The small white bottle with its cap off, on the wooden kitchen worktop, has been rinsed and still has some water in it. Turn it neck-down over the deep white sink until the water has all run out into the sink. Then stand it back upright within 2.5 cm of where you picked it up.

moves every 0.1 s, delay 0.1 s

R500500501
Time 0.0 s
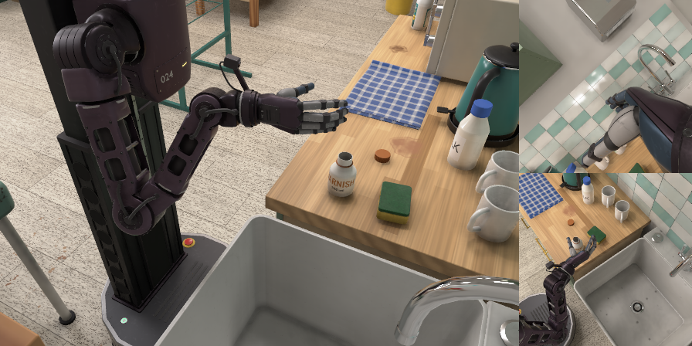C540 R526596416589499546546487412081t513490603i518589604m503590605r489590602l476588586e438655405

R501504501499499501500
R502509501499497502500
R504521501498494503500
R506534503497491505500
R509546506495489507500
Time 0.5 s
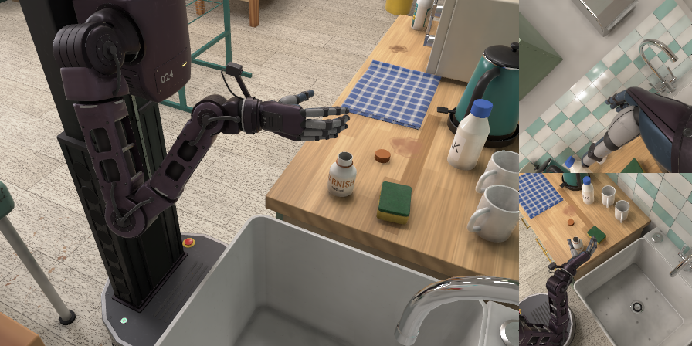C540 R527604417585504553553487416081t513490603i518589604m503590605r489590602l476588586e432655402

R511551510495488508500e477494483
R513555513496488509500e483493484
R512555514496489509500e489494487
R510556513497490510500e493494488
R507557510497490511500e495492485
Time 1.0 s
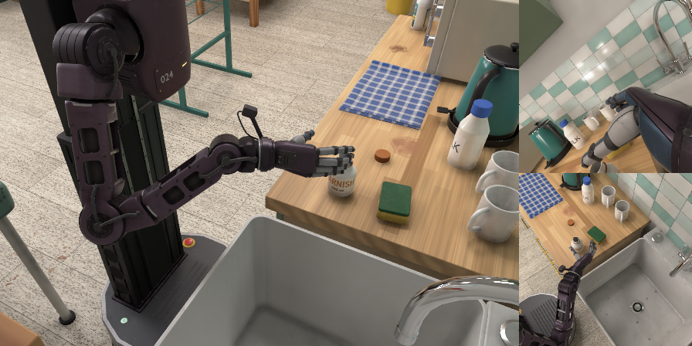C540 R532631422572519567569490428081t513490603i518589604m503590605r489590602l476588586e424652395

R505554506497491511500e498489482
R504551504496491511500
R505540504497492509500
R505527506498494507500
R504514505498496505500
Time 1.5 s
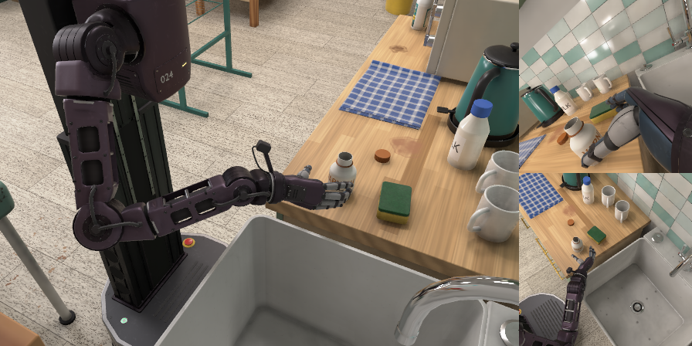C540 R534653425558532575579499439081t513490603i518589604m503590605r489590602l476588586e426647388

hold
hold
R500500501500500500500
hold
hold
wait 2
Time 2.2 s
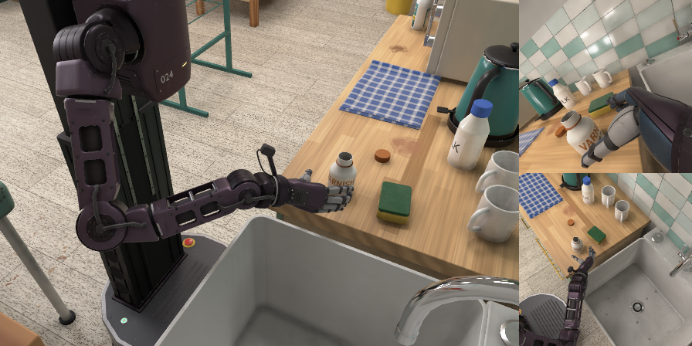C540 R534655426556534575580500440081t513490603i518589604m503590605r489590602l476588586e427647387

R500499502
R500499503
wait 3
R502501503
R505503506t500501500r500498500l500499501
R509506512t500507502i500497501m500498500
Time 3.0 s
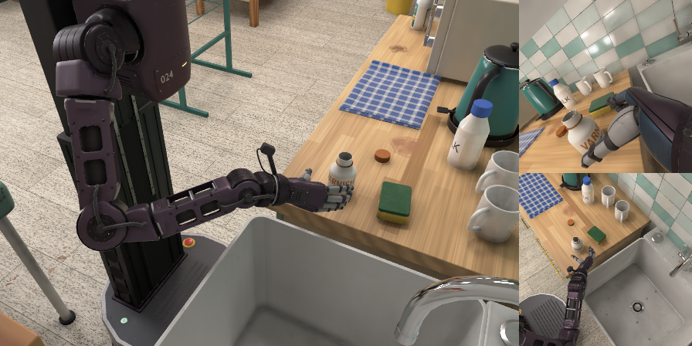C540 R535655427556534575580500440081t513490603i518589604m503590605r489590602l476588586e428647388

R512508517t500504501i500496501m500495500r500496500l500497502
R515510521t500509502m500498500
R516510522t500502500i500497500m500496500r500496500
R516510521t500504501i500498501m500499500l500498501
R514509519t500509501i500494501m500497500r500496500l500496502
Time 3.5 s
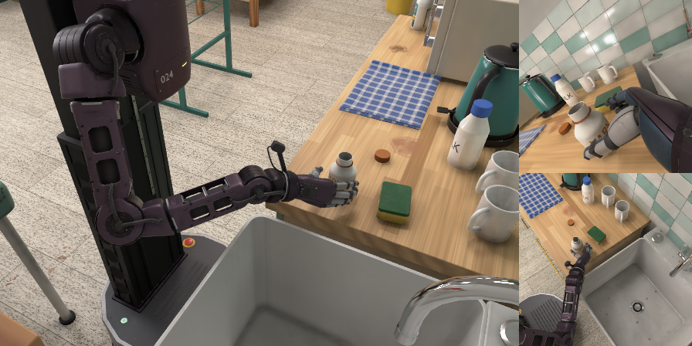C540 R541659435556534575580500440074t513498605i518584605m503585605r490584602l476585588e435652397

R511507515t500499500i500499500m500499500r500497500
R507505510t500505500i500496500m500497500
R503503505t500513500i500493500m500495500
R501501503t500498499i500499499m500497500
Rt500499500i500500499m500498500r500495500l500497501
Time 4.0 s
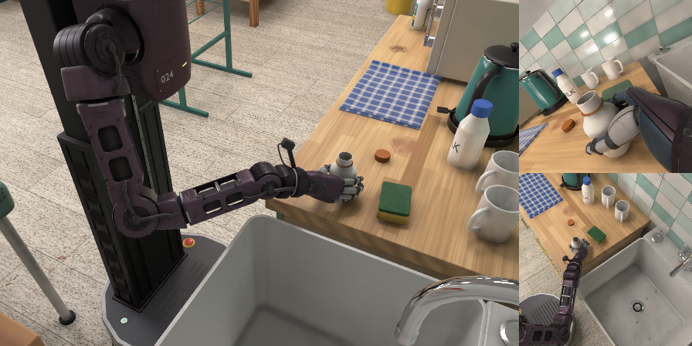C540 R545662440556534575580500440058t513508606i518576606m503580605r490581602l476581590e438654402

Rt500508499i500495500m500495500r500493500l501495502
Rt501520499i500489501m500493500
Rt500496499i500496500m500496500r500496500l500494501
Rt500495499i500500499m500499500r500499500
Rt500506499i500496500m500498500r500499500
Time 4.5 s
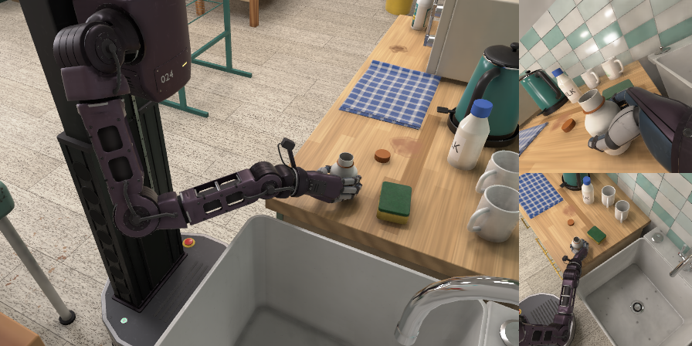C540 R545662440556534575580500440055t513507605i518573606m503576605r490575602l477573592e438654402

Rt501519498i500491500m500494500r500497500l500499500
Rt501522497i500488499m500493499l500499500
Rt501521497i500487499m500491499r500496500l500497500
Rt501522496i499487499m500490499r500496500l500496500
Rm500491499l500499500
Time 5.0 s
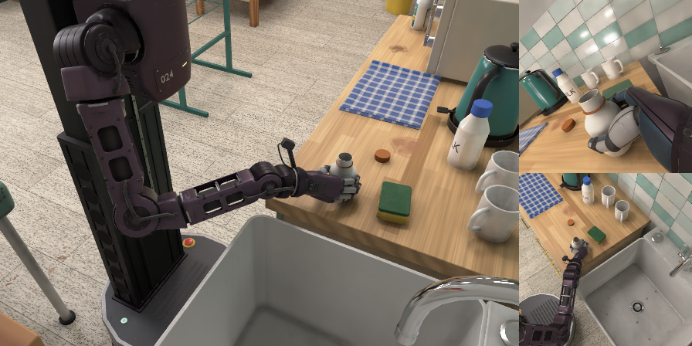C540 R545662440556534575580500440051t513509605i518571605m503573605r489574602l477570592e438654402

Rr500496500l500499500
Rt500523496i500488499m500493499l501499500
R500497501
R500492501
R500483501
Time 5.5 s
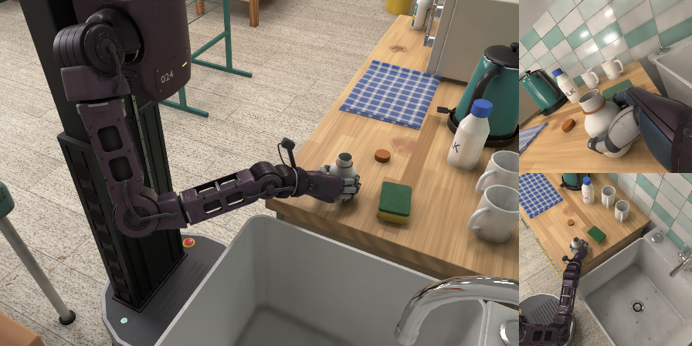C540 R545661440556534575580500440050t513508605i518570605m503572605r489573602l477570591e438654402

R500473501
R500470501e507494492
R501475501
R501486501
R500494501
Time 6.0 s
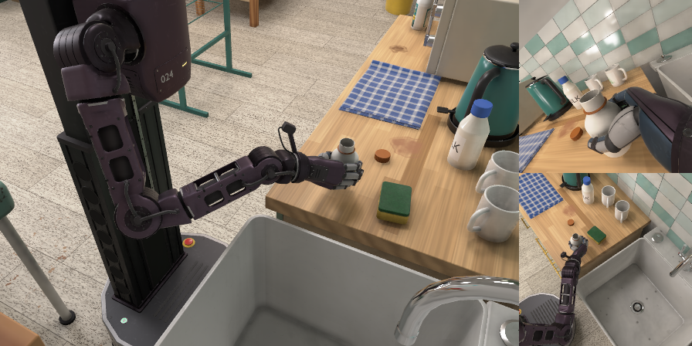C540 R545650440556534575580500440050t513508605i518570605m503572605r489573602l477570591e440652399

Rt499523496l500498500
hold
hold
R498497496500501500500
R495493488500502500500
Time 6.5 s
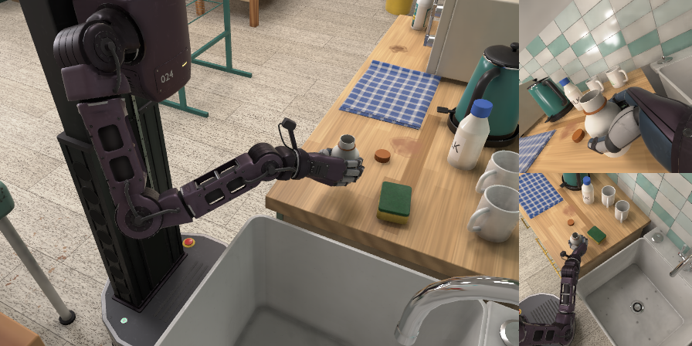C540 R545649440556534575580500440050t513508605i518570605m503572605r489573602l477569591e440652399

R489486476500505500500
R485482465500507500500
R480479456500509500500
R478479451500509500500e474487473
R477481448500509500500e472484471
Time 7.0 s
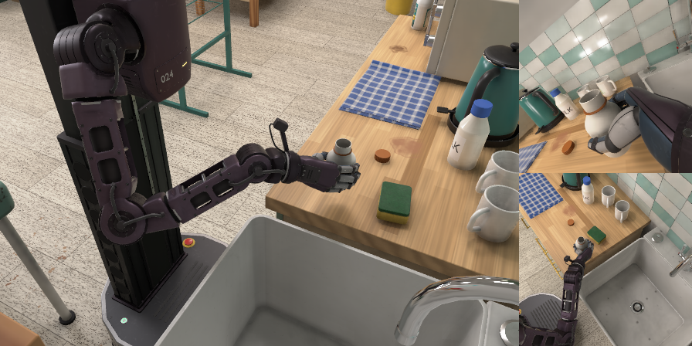C540 R539642424564534569573500432050t513508605i518570605m503572605r489573602l477569591e431648390

R477484446500510500500e470482473
R477487446499510500500
R477489447498510500500t498523496r501496500
R477492446496509500500
R477494446493509500500
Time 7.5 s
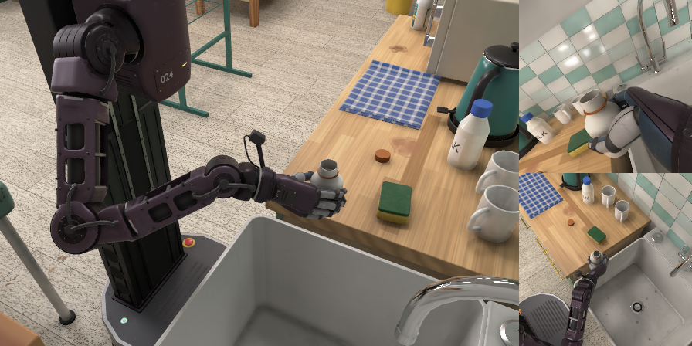C540 R528635397574535557561499421050t512508605i518570605m503572605r489573602l477569591e416639379

R477496446488510501500
R477498448484510502500
R478498450482509503500e476478489
R480498452481509503500e479479490
R482498456480508504500
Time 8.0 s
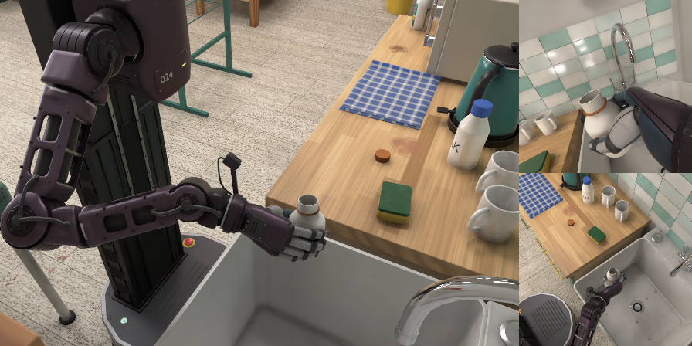C540 R517634370580548536549481415050t512508604i518569605m503572605r490573602l477569591e403629372

R483499461480507505500
R485499466480506505500
R488499472480506505500
R492499479480505506500
R494499485480503507500
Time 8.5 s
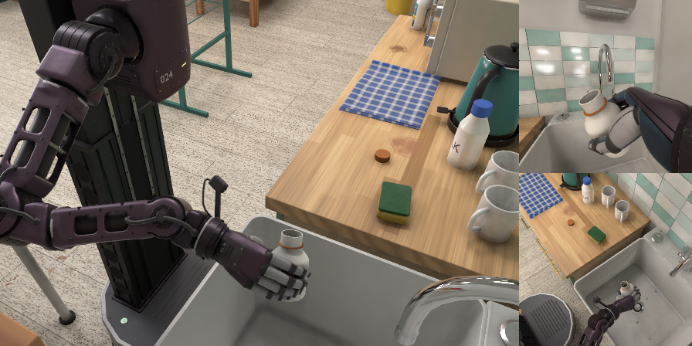C540 R509634350578562506542454422050t512508604i518569605m503572605r490573602l477569591e398624371

R497499492480502507500t500523496i500489499
R498499498480501507500
R500499502479500506500
R501499503480500506500e502502500
R501500503480500507500
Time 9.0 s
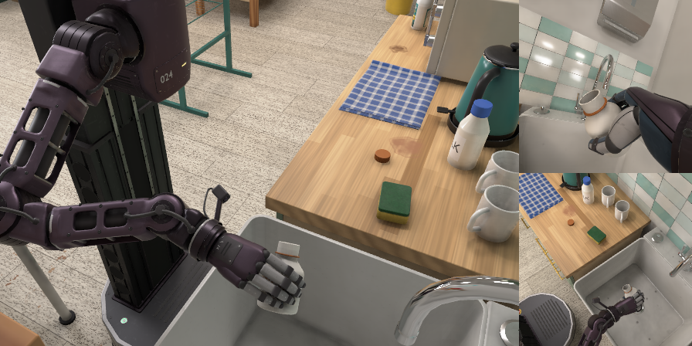C540 R508634347572568484547436438050t512508604i518569605m503572605r490573602l477569591e399625371

R501499503480500507500
R501499503480500507500
R501500503480500506500
R501500503480500506500t501524496i499490499
R501501503480500507500
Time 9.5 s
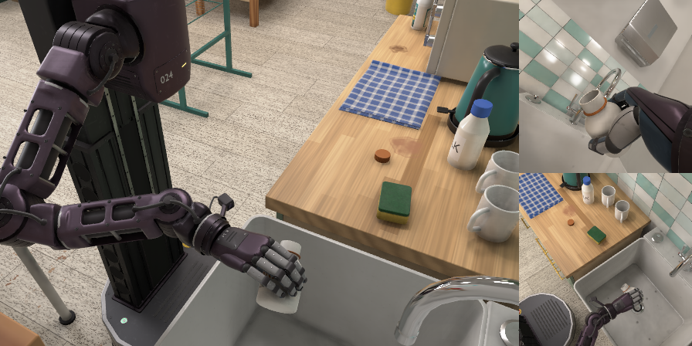C540 R508634347563565458555424465050t512508604i518569605m503572605r490573602l477569591e400627372

R501500503480500507500
R501501503480500507500e502500500
R501501503480500507500t501525496i500487499m500490499r500497500l500497501
R501500502480500507500
R501500502480500506500
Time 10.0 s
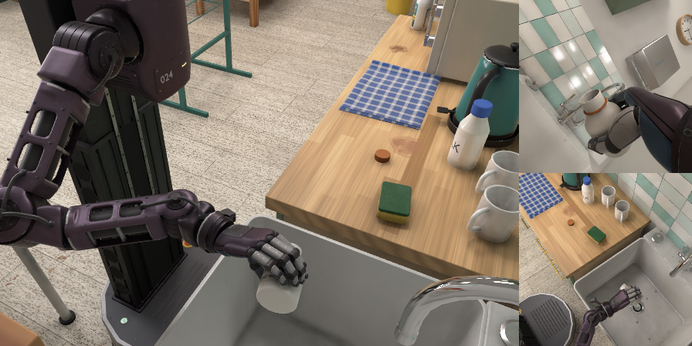C540 R508634348556554438564423491050t514508604i517569605m503571605r489572602l476568592e401628372

R501501502480500506500r500497500l501500500
R501501503480500507500
R501501503480500507500
R501501502480500507500
R500502502480500507500e500499499
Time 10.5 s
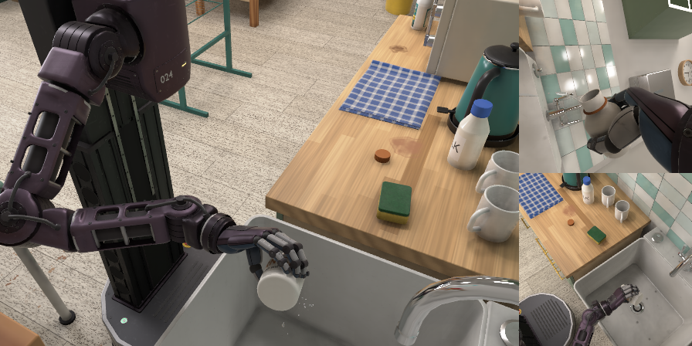C540 R508634348552537423571431514050t514508604i517569605m503571605r489572602l477568592e402630374

R500501502480500507500
R500501501480500506500
R501501501480500506500
R501502502480500507500
R501502502480500507500
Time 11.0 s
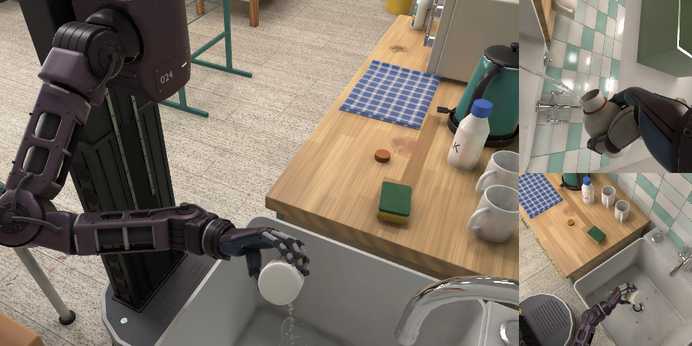C540 R508634348549514414577447535050t514508604i517569605m503571605r489572602l477568592e402630374

R500502501480500507500
R500501501480500507500
R500501501480500507500
R500501501481500506500
R500501500483500506500
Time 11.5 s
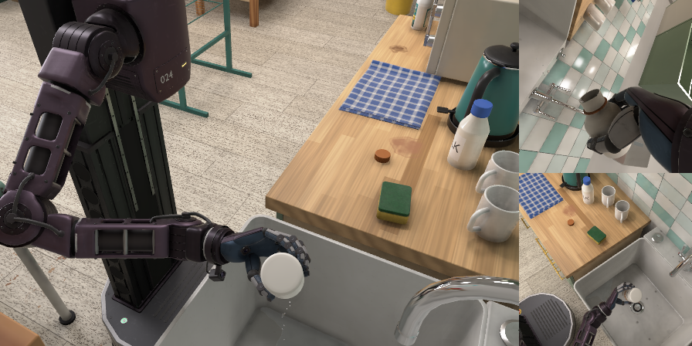C540 R508634348549490413582471549050t514508604i518569605m503571605r489572602l477568592e402630373

R501501501488500504500
R501501501492500503500
R500500501
R500499501498500501500
R500499501
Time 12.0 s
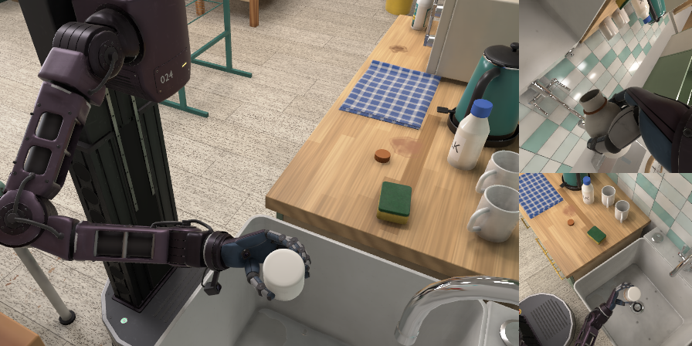C540 R508634348549479416583484553050t514508604i518569605m503571605r489572602l477568592e402629373

hold
hold
R500499501502500499500e500497498
R500499501505500498500
R501498501510500497500
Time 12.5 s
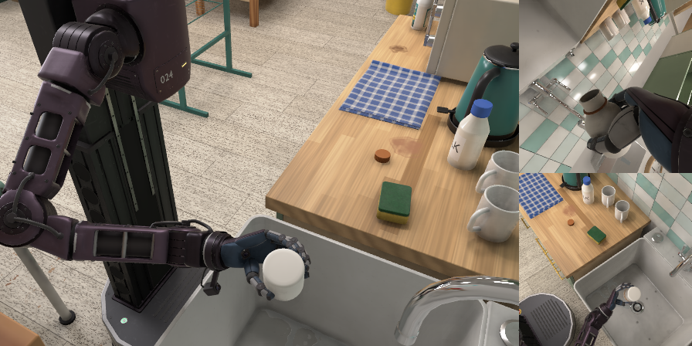C540 R508634348549481415583482552050t514508604i518569605m503571605r489572602l477568592e402628373

R501498501514500495500
R500498502517500494500
R500498502518500494500
R500497501519500494500
R500497500520500493500
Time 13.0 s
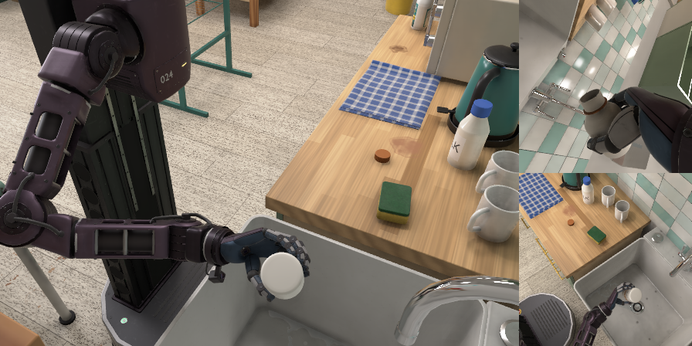C540 R508634348548498413581463546050t514508604i518569605m503571605r489572602l477568592e402630374

R501498501520500493500
R501498501519500493500e500498499
R500497501519500494500
R500497501520500494500
R500498501520500494500
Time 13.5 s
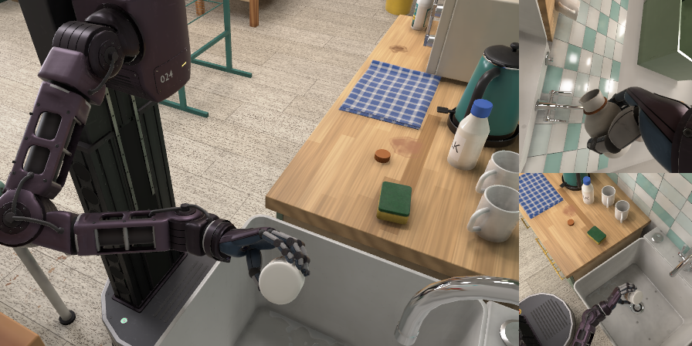C540 R508634348550522416576442529050t514508604i517569605m503571605r489572602l477568592e402629373

R500498501520500493500
R500498500519500493500
R500498500519500493500
R500497500519500493500
R500497500519500494500
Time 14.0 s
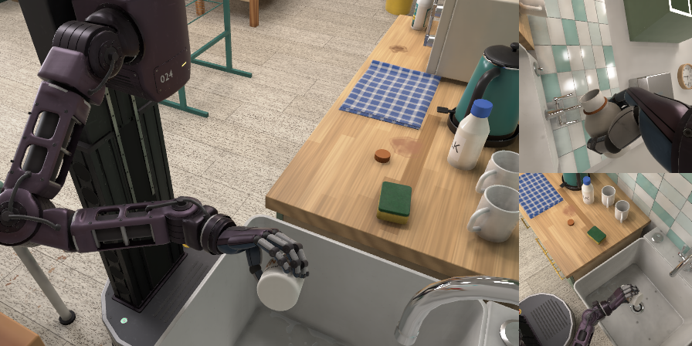C540 R508634348554545429567426504050t514508604i517569605m503571605r489572602l477568592e401629374

R500498500520500494500
R500498499520500493500e498495496
R500498499519500493500
R500498499519500494500
R500498500520500494500
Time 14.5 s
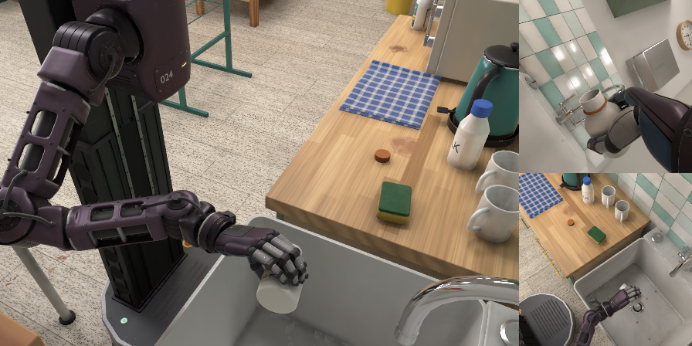C540 R508634347560560447559422479050t514508604i517569605m503571605r489572602l477568592e401627372

R499499500520500493500
R499499499519500493500
R499499499519500494500
R500499499519500494500
R500499500520500494500
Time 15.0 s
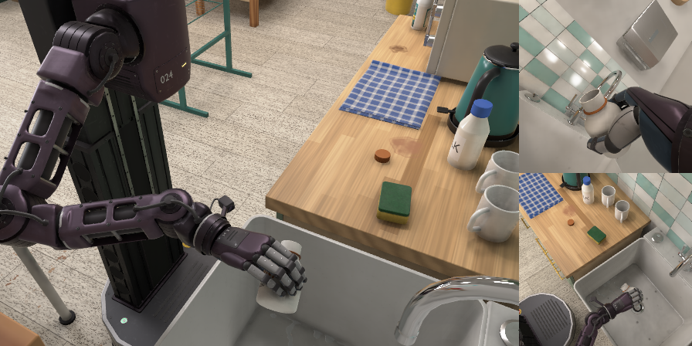C540 R508634347566567467552427456050t514508604i517569605m503571605r489572602l477568592e399626372

R500499500520500493500e497495498
R501499502519500493500
R503500507519499494500
R506500513520498494500
R509500520520496494500
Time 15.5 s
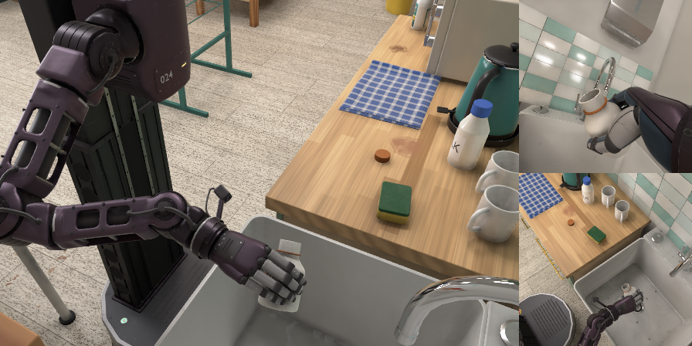C540 R509634349573568490546441433050t514508604i517569605m503571605r489572602l477568592e399625371

R511500526519495494500
R513500532519494495500
R516500538519494495500e511509503
R518500543519493496500
R520500547519492496500
